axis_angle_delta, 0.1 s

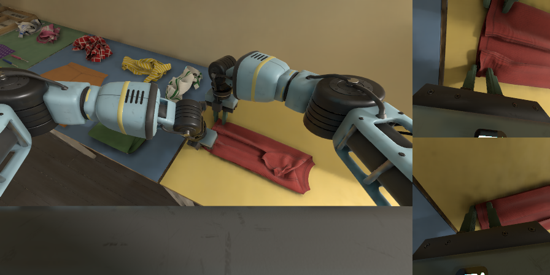R 588 -57 15, -15 -2 -99, -47 -88 9, 24. L 473 5 16, 18 -20 -96, -47 -88 9, 23. Base. Head 0 58. Camera 190 0 516, 53 0 -85, 0 -100 0

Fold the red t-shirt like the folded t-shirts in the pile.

right position: -0.2 -0.4 -0.2; gripper: 1.9
left position: -0.1 -0.3 -0.1; rotation: -1.00 0.03 -0.01 0.5; gripper: 2.0
base: 0.0 0.0 0.0
